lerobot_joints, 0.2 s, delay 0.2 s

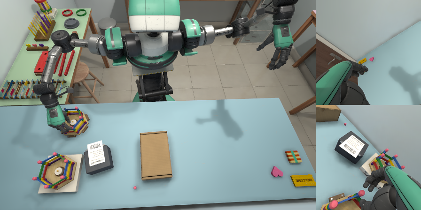R joints 105 118 -92 114 95 -55 -11, 382 -519 120, 2 0 -100, 100 9 2, 24, tips 15 27 125, 24 66 125, 6 66 126, -10 41 66, -22 40 58. L joints 110 94 -45 105 96 -106 13, 359 458 400, 1 0 -100, -100 0 -1, 96, tips 15 12 123, 21 -106 124, 4 -106 125, -13 -107 122, -28 -104 102. Torso joints 196. Base. Camera 780 -130 912, -47 11 -88, 20 98 1
{"right_j1.pos": 104.7, "right_j2.pos": 118.3, "right_j3.pos": -91.8, "right_j4.pos": 114.5, "right_j5.pos": 95.5, "right_j6.pos": -54.8, "right_j7.pos": -10.7, "right_grip.pos": 25, "right_thumb_x.pos": 15.3, "right_thumb_y.pos": 27.1, "right_thumb_z.pos": 124.7, "right_index_x.pos": 24.1, "right_index_y.pos": 66.4, "right_index_z.pos": 124.9, "right_middle_x.pos": 6.5, "right_middle_y.pos": 66.2, "right_middle_z.pos": 125.7, "right_ring_x.pos": -9.7, "right_ring_y.pos": 40.8, "right_ring_z.pos": 65.6, "right_little_x.pos": -21.9, "right_little_y.pos": 39.7, "right_little_z.pos": 58.4, "left_j1.pos": 110.4, "left_j2.pos": 94.0, "left_j3.pos": -45.5, "left_j4.pos": 105.0, "left_j5.pos": 96.4, "left_j6.pos": -105.6, "left_j7.pos": 12.8, "left_grip.pos": 100, "left_thumb_x.pos": 15.1, "left_thumb_y.pos": 12.0, "left_thumb_z.pos": 123.1, "left_index_x.pos": 21.1, "left_index_y.pos": -105.7, "left_index_z.pos": 124.2, "left_middle_x.pos": 4.0, "left_middle_y.pos": -106.2, "left_middle_z.pos": 125.3, "left_ring_x.pos": -12.5, "left_ring_y.pos": -106.9, "left_ring_z.pos": 121.6, "left_little_x.pos": -28.1, "left_little_y.pos": -104.4, "left_little_z.pos": 102.2, "t1.pos": 195.6, "forward.pos": 0.0, "left.pos": 0.0, "turn_left.pos": 0.0}

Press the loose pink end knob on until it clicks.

{"right_j1.pos": 104.7, "right_j2.pos": 120.4, "right_j3.pos": -91.7, "right_j4.pos": 114.7, "right_j5.pos": 96.8, "right_j6.pos": -55.3, "right_j7.pos": -12.9, "right_grip.pos": 25, "right_thumb_x.pos": 15.4, "right_thumb_y.pos": 26.9, "right_thumb_z.pos": 124.7, "right_index_x.pos": 24.1, "right_index_y.pos": 67.0, "right_index_z.pos": 125.0, "right_middle_x.pos": 6.5, "right_middle_y.pos": 66.2, "right_middle_z.pos": 125.7, "right_ring_x.pos": -9.7, "right_ring_y.pos": 40.3, "right_ring_z.pos": 65.8, "right_little_x.pos": -21.2, "right_little_y.pos": 38.7, "right_little_z.pos": 59.9, "left_j1.pos": 110.4, "left_j2.pos": 93.9, "left_j3.pos": -45.5, "left_j4.pos": 105.0, "left_j5.pos": 96.4, "left_j6.pos": -105.6, "left_j7.pos": 12.8, "left_grip.pos": 100, "left_thumb_x.pos": 15.1, "left_thumb_y.pos": 12.0, "left_thumb_z.pos": 123.1, "left_index_x.pos": 21.1, "left_index_y.pos": -105.7, "left_index_z.pos": 124.2, "left_middle_x.pos": 4.0, "left_middle_y.pos": -106.2, "left_middle_z.pos": 125.3, "left_ring_x.pos": -12.5, "left_ring_y.pos": -106.9, "left_ring_z.pos": 121.6, "left_little_x.pos": -28.1, "left_little_y.pos": -104.4, "left_little_z.pos": 102.2, "t1.pos": 195.6, "forward.pos": 0.0, "left.pos": 0.1, "turn_left.pos": 0.0}
